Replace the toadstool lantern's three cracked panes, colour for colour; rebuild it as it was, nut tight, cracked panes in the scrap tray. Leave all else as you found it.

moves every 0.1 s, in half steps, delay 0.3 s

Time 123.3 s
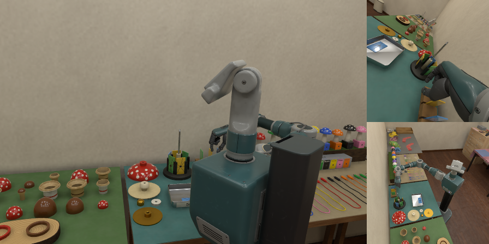C516 R547628576478597494403478489006t515531625i515562626m507543574r490540566l479539559e624588513

R522512564504500490500
R514508533503500492500
hold
hold
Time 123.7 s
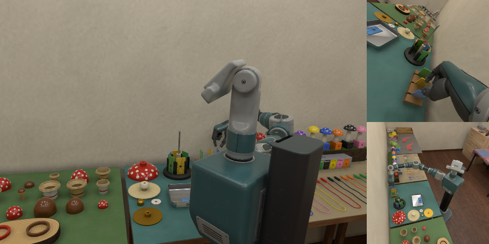C516 R553630596488599496402487487007t515531625i515562626m507543574r490540566l479539559e606582525

hold
R500500496
R498510496
R494526496500498500500
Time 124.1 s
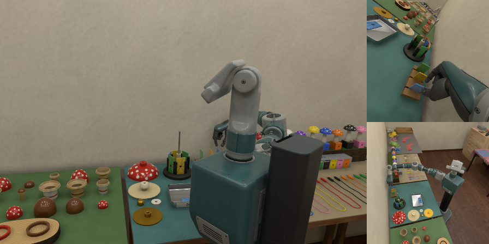C516 R555631599490599497401489487007t515531625i515562626m507543574r490540566l479539559e600582527

R493536494t501507500i501494500
R496538495e490530508
R500530496t500507500i501493500
R502516495t500506500i501494500
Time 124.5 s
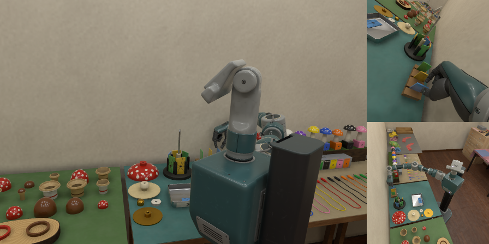C516 R554634599490599497402490486006t515531625i515562626m507543574r490540566l479539559e599582528

Rt500506499i501495499
Ri501494498m500500499r500500499
Rt500504498m500500497r500500498l500500498
Rr500500497
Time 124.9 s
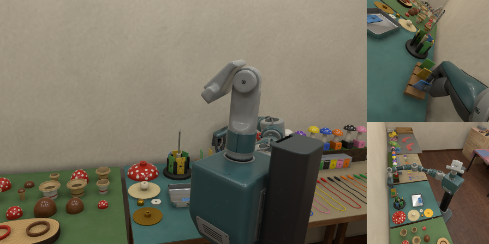C516 R554640599490599497402489486000t515539625i516555626m507543574r490540566l479539559e599586528

Rm500500497r500500497l501500497
Ri500496498m500500497l501501498
R500496494
Rm500500498r500501499l500501499
